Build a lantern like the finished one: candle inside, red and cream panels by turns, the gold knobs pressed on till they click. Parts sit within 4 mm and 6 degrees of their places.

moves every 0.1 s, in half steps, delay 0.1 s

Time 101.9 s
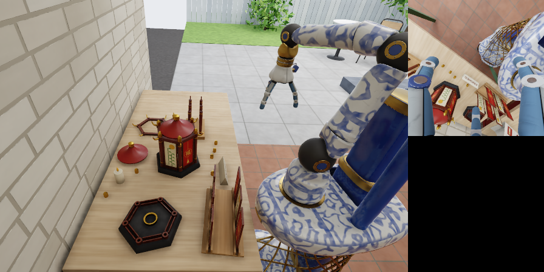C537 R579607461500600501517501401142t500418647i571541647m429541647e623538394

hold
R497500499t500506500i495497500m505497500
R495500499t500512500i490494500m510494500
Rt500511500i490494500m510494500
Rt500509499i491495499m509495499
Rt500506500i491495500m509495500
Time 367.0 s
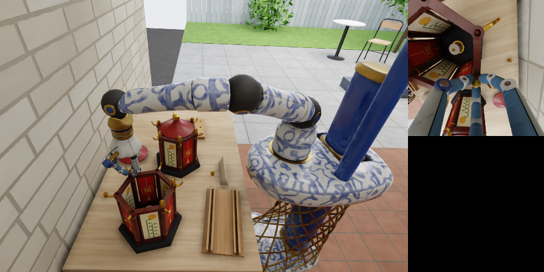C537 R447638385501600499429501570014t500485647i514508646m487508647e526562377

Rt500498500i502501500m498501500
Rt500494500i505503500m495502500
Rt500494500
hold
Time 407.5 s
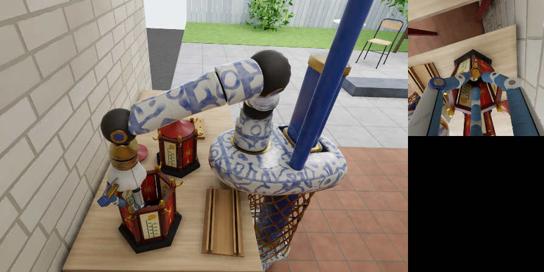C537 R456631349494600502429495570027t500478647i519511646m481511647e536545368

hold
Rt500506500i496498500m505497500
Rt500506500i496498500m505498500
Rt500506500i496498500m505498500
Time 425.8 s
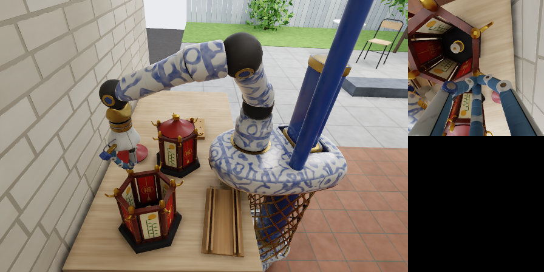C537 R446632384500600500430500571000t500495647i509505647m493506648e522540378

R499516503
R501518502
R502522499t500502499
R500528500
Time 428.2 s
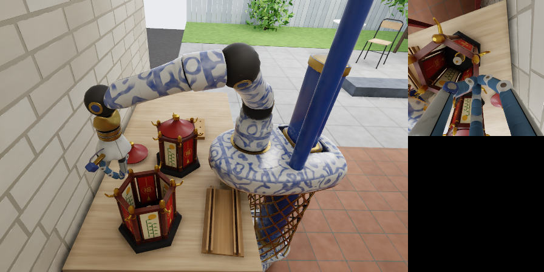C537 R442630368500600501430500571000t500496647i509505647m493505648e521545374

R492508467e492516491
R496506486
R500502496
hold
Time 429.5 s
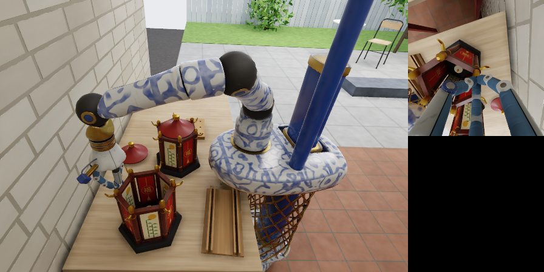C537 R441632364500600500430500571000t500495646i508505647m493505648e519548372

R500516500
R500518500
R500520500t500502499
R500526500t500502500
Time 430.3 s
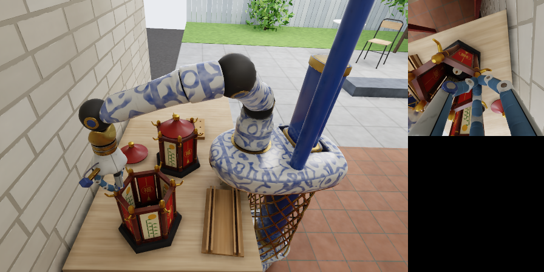C537 R441635364499600500430500571000t500497645i508506647m493507647e519549372

hold
R499522498t500499501i498497499m503495498
R499514498t500487503i507502500m493501500
R498498501t500474502i517508500m482507500
R499484505t500471502i519510500m479510500
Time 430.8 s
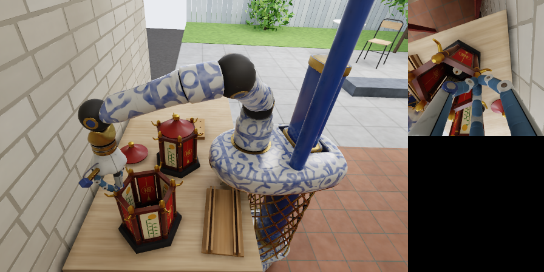C537 R441635364500600500430500571001t500496645i510507647m493507647e519549372

R494476522t500480500m484509500
R490482541t500492499m491505499
R482490564e487488517
R478494581m499500500e480490521
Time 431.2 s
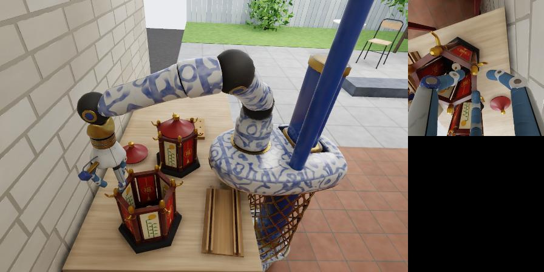C537 R439631370500600500429500571049t500467647i528516647m472517647e517546375

R476498593e472490528
R475502603e468492533
R476510605e464496533
R476518605e459500534
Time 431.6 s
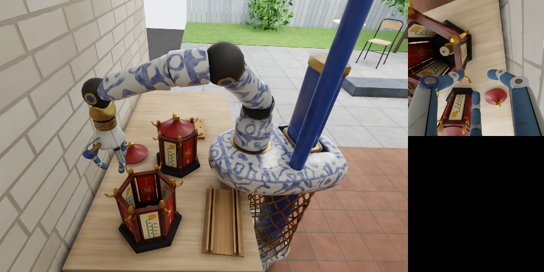C537 R434631390500600500429500571050t500467646i528517647m471516647e511544382

R477524602e457506533
R479532601e455512534
R481538600e453516535
R484542598e452520536
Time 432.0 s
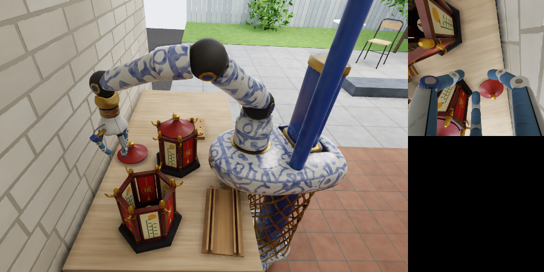C537 R429637412500600500429500571050t500467646i528517647m472516647e501546389

R486548597
R486552594
R485554593
R487554592
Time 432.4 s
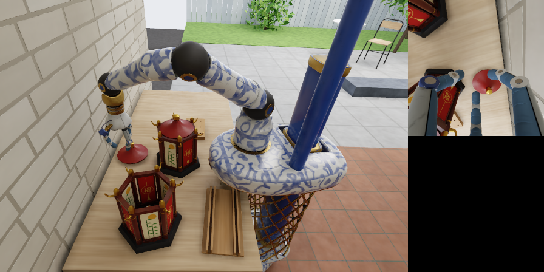C537 R426648433500600500430500571050t500467646i528517647m472516647e490552399

R488554593e453538549
R490552592e455542550
R491546582500500500500
R492536568
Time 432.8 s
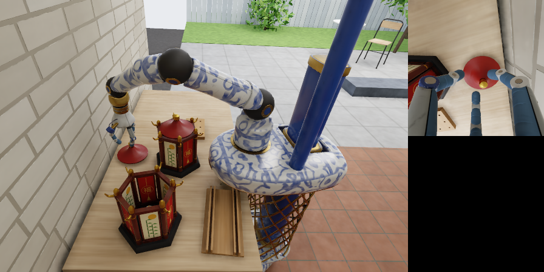C537 R424659452500600499430500571050t500467646i528517647m472516647e481560410

R494524548
R496514528
R498506513
hold
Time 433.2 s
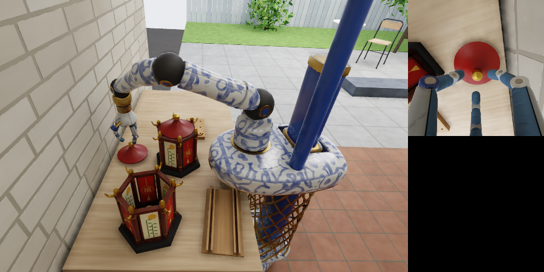C537 R422664461500600499430500571050t500467646i528517647m472516647e478563415

hold
hold
hold
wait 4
R500512500
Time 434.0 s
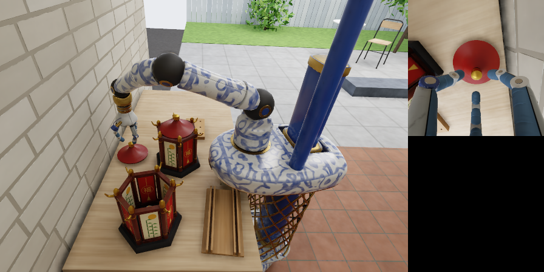C537 R422664462500600499430500571050t500467646i528517647m472516647e478563415

R498526501
R498536501
R500538500
R502534499
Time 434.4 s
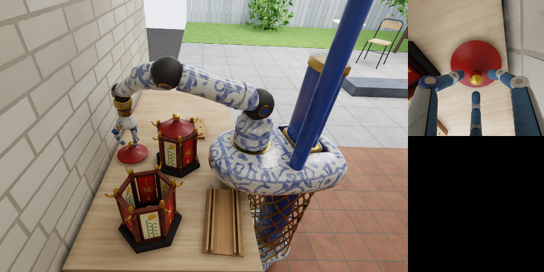C537 R422671462500600499430500571050t500467646i528517647m472516647e476567416

R500526500
R500514500
hold
hold
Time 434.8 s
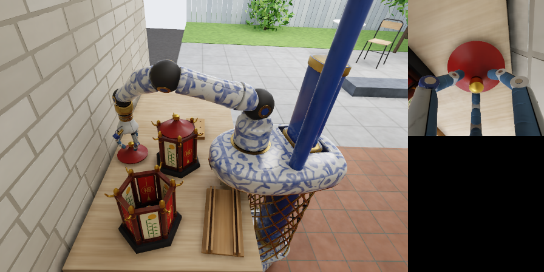C537 R422674461500600499430500571050t500467646i528517647m472516647e475569416

hold
Rt500505500i495497499m505497499
hold
Ri495497500m505497500
Rt500504500i496498500m504498500
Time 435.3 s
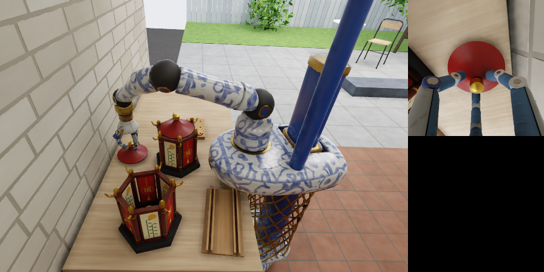C537 R422674461500600499430500571040t500472646i524514646m476514646e475569416

Rt500504500i496498500m504498500
Rt500504500i496497500m504498500
Rt500504500i496497500m504498500
Rt500504500i496497500m504498500
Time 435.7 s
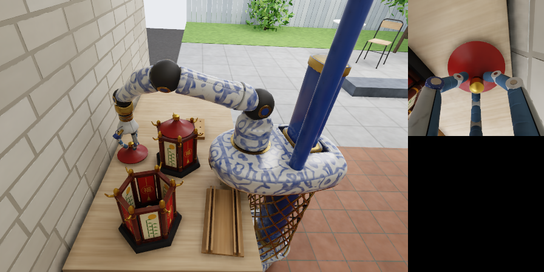C537 R422674461500600499430500571030t500477646i520511647m480512646e475569416

Rt500504500i496498500m504498500
Rt500504500i496498500m504498500
Rt500504500i498499500m502499500
Rt500504500i500500499m499500500
Rt500502499i496498498m504498498
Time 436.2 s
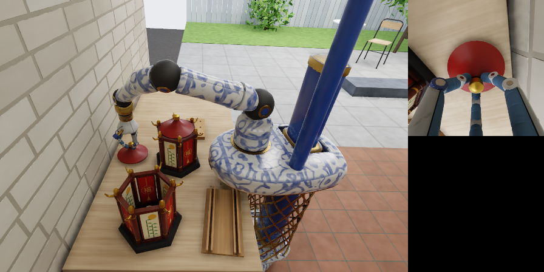C537 R422674461500600499430500571022t500482647i517510647m483510647e475569416

Rt500506497i489494495m511494495
Rt500510494i483490491m517490491
Rt500511494i483491491m516491491
R500494500i485492492
R500486500
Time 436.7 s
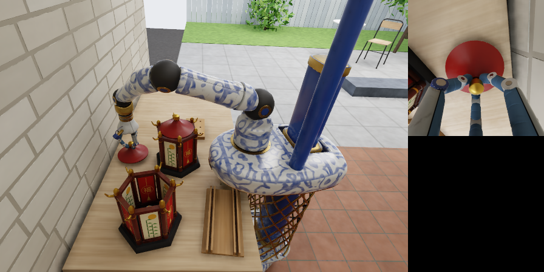C537 R422674461500600499430500571016t500484645i514508646m486508646e475569416

R500478500t500509496
R500472500e506490490
R500474500e504492491
Re502496496
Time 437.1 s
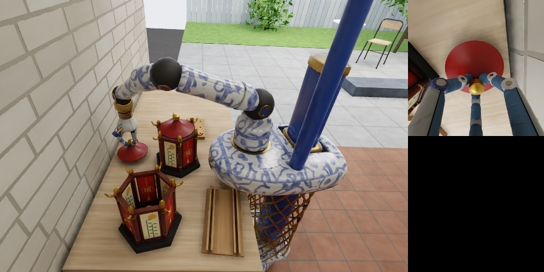C537 R422671461500600499430500571016t500484645i514508646m486508646e476567415

hold
hold
hold
R504488491
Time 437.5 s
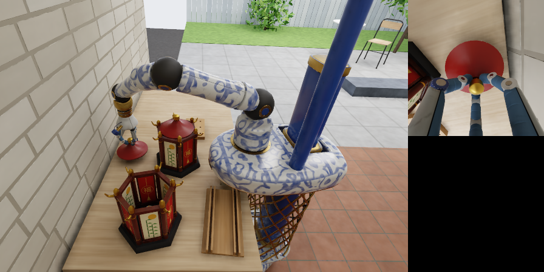C537 R422669461500600499430500571016t500484645i514508646m486508646e476566415

R508476479
R514458457
R517440439
R519428426
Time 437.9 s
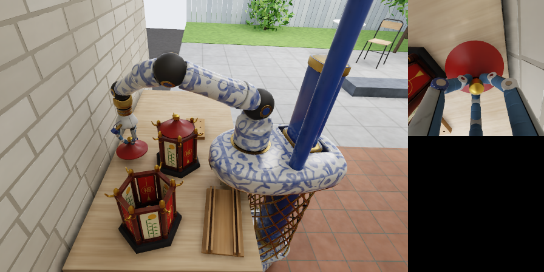C537 R424663455500600500430500571016t500484645i514508646m486508646e479562411

R518424421
R516422418
R516420421500500500500
R518418421e559458455
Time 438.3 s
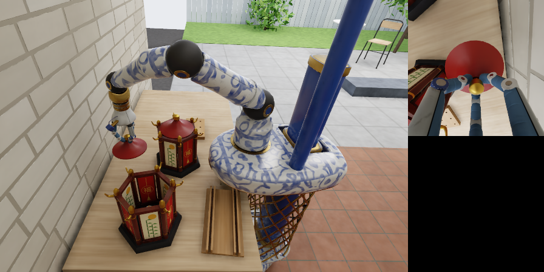C537 R428644436499600500429499571016t500484645i514508646m486508646e493548399

R520418420500500500500
R521422418500500500500
R525426417
R530430417501500502500
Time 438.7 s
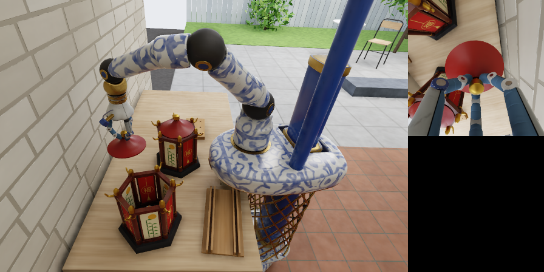C537 R433628419499600501429499571016t500484645i514508646m486508646e507539391

R534436417
R540444411e566478474
R545454408500500500500
R551466406
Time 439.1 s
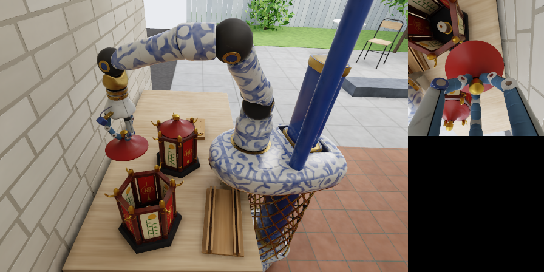C537 R442615400497600502429497571016t500484645i514508646m486508646e522533386

R556480406500500500500
R559496407501500502500
R560510409e560502471
R555520421m515493492
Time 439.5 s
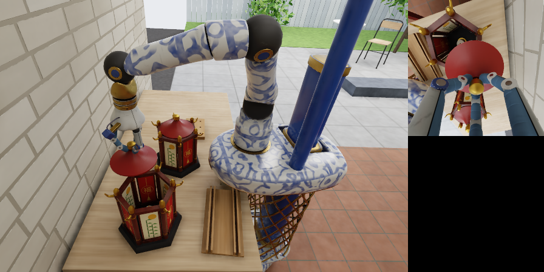C537 R454614380496600503429495571016t500484645i514508646m486508646e536532382

R544526434
R530522457500500500500
R518516475
R508508490
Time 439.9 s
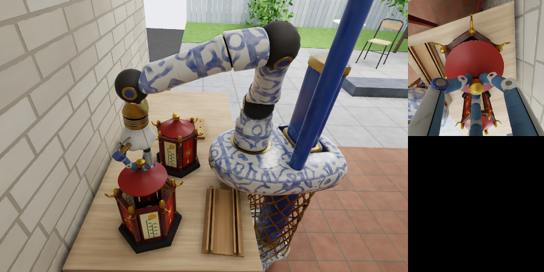C537 R461619370496600503430495571016t500484645i514507646m486508646e542533378

R503502498
hold
hold
hold
hold
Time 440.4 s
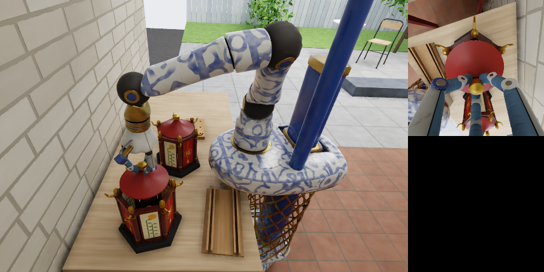C537 R462619370496600503429495571016t500484645i514507646m486508646e542533378

hold
Ri484493492
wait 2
R500510500
R502522499499502503500
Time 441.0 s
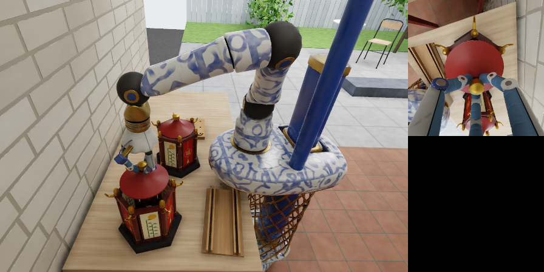C537 R462620369496600503429495571016t500484645i514508646m486508646e542533378

R501530497
R502532499
R500534500
R498532501
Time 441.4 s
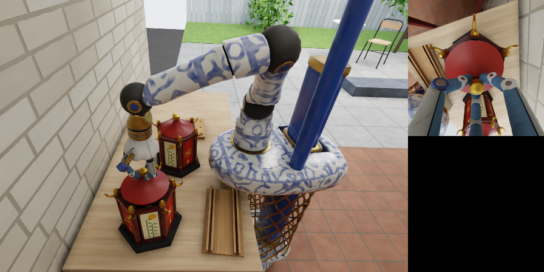C537 R462627369495600502430495571016t500484645i514508646m486508646e541535376

R501518502
hold
hold
hold
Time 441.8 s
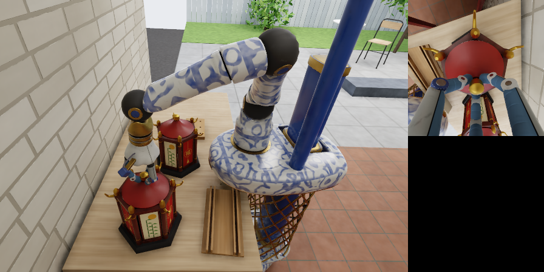C537 R462630369495600502430495571016t500484645i514508646m486508646e540536375

R500500500t500507497i488495494m512495494
Rt500502499i496498498m504498498
Rt500499500i501500500m499500500
Rt500499500i501501500m499501500
Rt500498500i502501500m498501500
Rt500498500m498501500
Rt500494500i506503500m495503500
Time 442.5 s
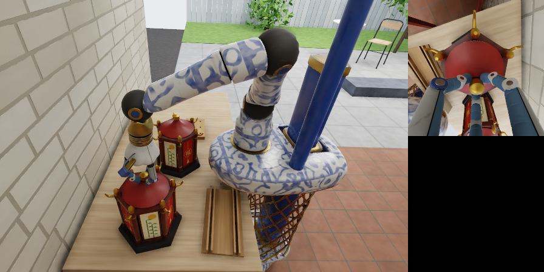C537 R462630369495600502430495571020t500482645i516509646m484509646e540536375

Rt500490501i510506500m491505500
Rt500491501i508505500
Rt500494501
hold
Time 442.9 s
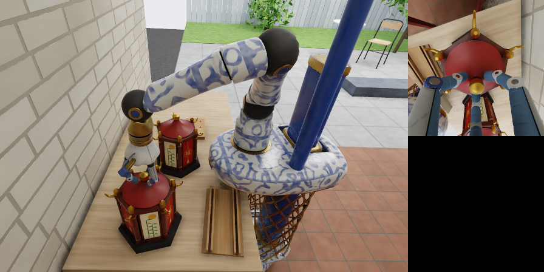C537 R462630369495600502430495571038t500473646i524513646m477513646e540536375

hold
Rt500499500
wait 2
R498492501
R498482501
R500466500
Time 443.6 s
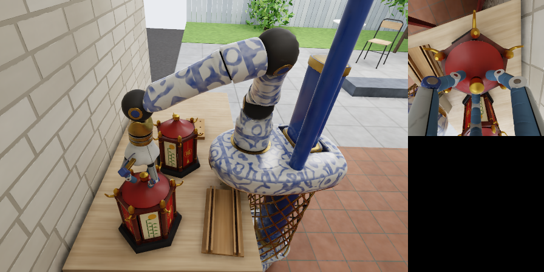C537 R462629369495600502430495571043t500470646i526515646m475515646e540536375

R502452499e513488511
R500432500e515484514
R499420498e515480521
R500418500e512480523
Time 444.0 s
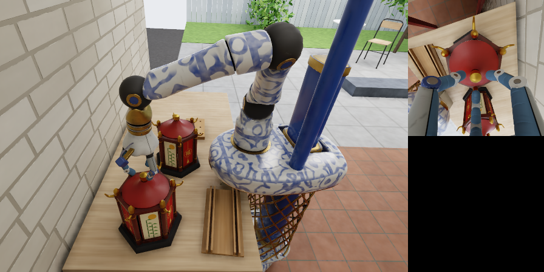C537 R462619369495600502430495571043t500470646i526515646m475515646e543533378

R500428500e510484520
R500448500e504490514
R500468500e502496508
R500486500
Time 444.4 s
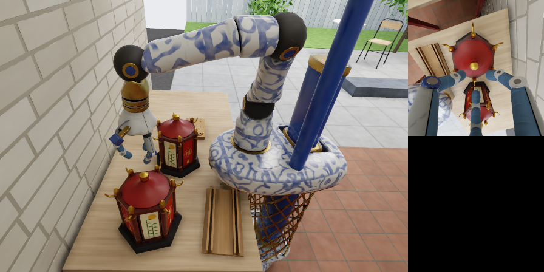C537 R462604369495600502430495571043t500470646i526515646m475515646e545529382

hold
R500500500
hold
hold
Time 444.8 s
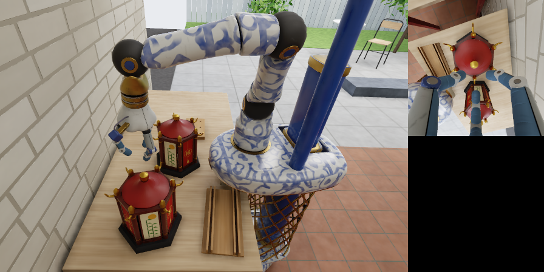C537 R462602369495600503430495571043t500470646i526515646m475515646e545529383

hold
hold
hold
hold
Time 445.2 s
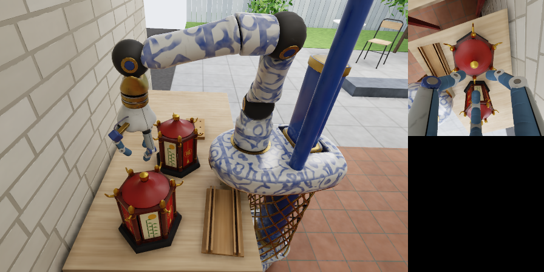C537 R462602369495600503430495571043t500470646i526515646m475515646e545529383

hold
hold
hold
hold
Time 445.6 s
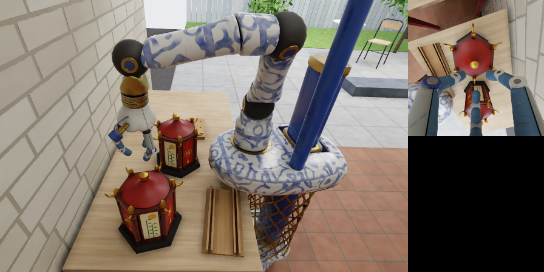C537 R462602369495600503430495571043t500470646i526515646m475515646e545529383

done
